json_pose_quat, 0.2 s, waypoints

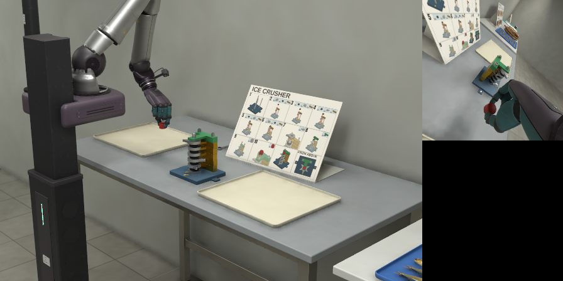R 336 -52 153, 0 1 -100, -1 -100 -1, 9, tips 15 30 124, 15 63 125, 7 45 62, -10 42 56, -22 42 51. Base. Camera -1142 -1862 813, 66 69 -30, 72 -69 0
{"arm": {"position": [0.336, -0.052, 0.153], "rotation": [0.003, -1.000, 0.007, -0.001], "gripper": 0.009, "thumb": [0.015, 0.030, 0.124], "index": [0.015, 0.063, 0.125], "middle": [0.007, 0.045, 0.062], "ring": [-0.010, 0.042, 0.056], "little": [-0.022, 0.042, 0.051]}, "base": [0.000, 0.000, 0.000]}

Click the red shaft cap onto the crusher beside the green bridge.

{"arm": {"position": [0.331, -0.130, 0.173], "rotation": [0.000, -1.000, 0.008, -0.001], "gripper": 0.000, "thumb": [0.017, 0.049, 0.118], "index": [0.018, 0.045, 0.119], "ring": [-0.010, 0.042, 0.057], "little": [-0.022, 0.041, 0.051]}, "base": [0.000, 0.001, 0.000]}
